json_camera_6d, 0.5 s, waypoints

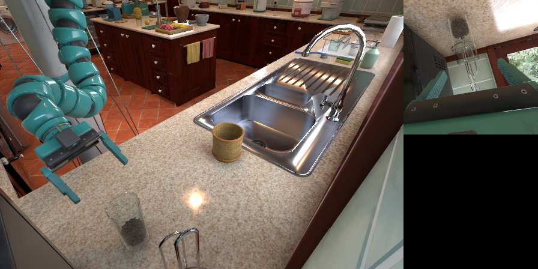R -219 92 449, 71 70 -3, 57 -55 60, 110. Camera 1397, -1 -79 -61
{"arm": {"position": [-0.219, 0.092, 0.449], "rotation": [-0.405, 0.448, 0.797, 0.574, -0.555, 0.603], "gripper": 0.110}}

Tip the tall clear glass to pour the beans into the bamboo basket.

{"arm": {"position": [-0.231, 0.110, 0.471], "rotation": [-0.440, 0.445, 0.780, 0.612, -0.487, 0.623], "gripper": 0.110}}
